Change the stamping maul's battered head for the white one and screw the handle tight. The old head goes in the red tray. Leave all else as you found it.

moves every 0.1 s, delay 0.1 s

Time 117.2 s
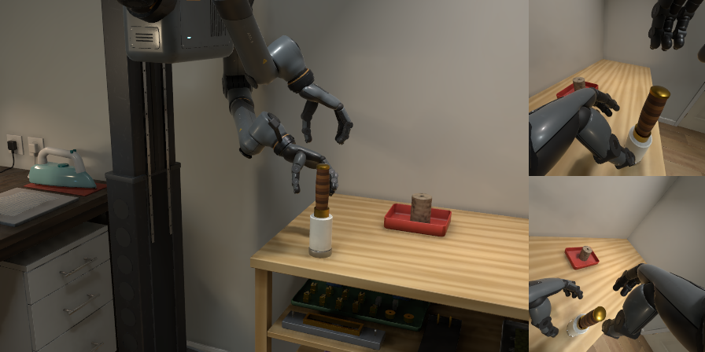C516 R541577592499600500600501506057t517510623i527583624m506583624r484583621e472470538 L539612607511574433401501484078t517501623i528406625m506406625r483406621e482561719

hold
hold
hold
hold
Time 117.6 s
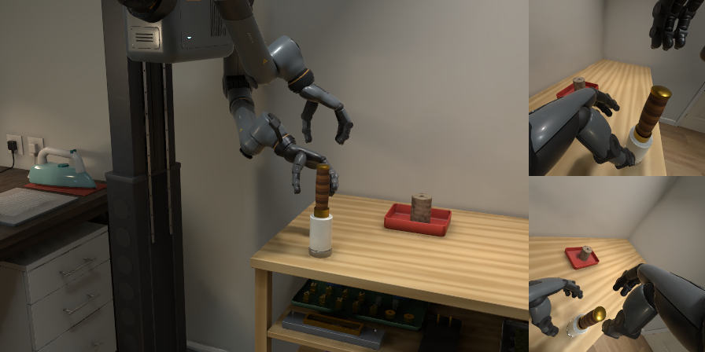C516 R541577592499600500600501506057t517510623i527583624m506583624r484583621e472470538 L539613607511574433401501484078t517501623i528406625m506406625r483406621e483561719

hold
hold
hold
hold
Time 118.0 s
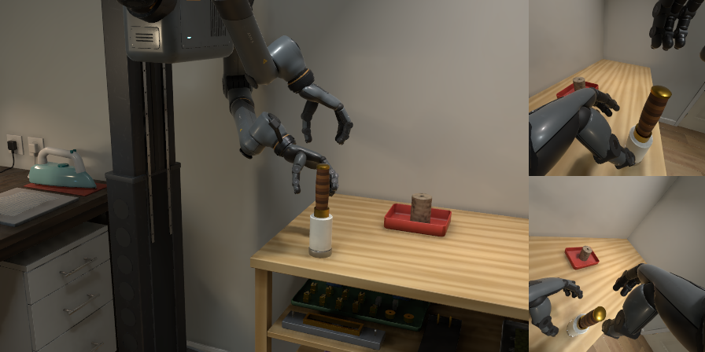C516 R541577592499600500600501506057t517510623i527583624m506583624r484583621e472470538 L539613608511574433401501484078t517501623i528406625m506406625r483406621e483561719

done
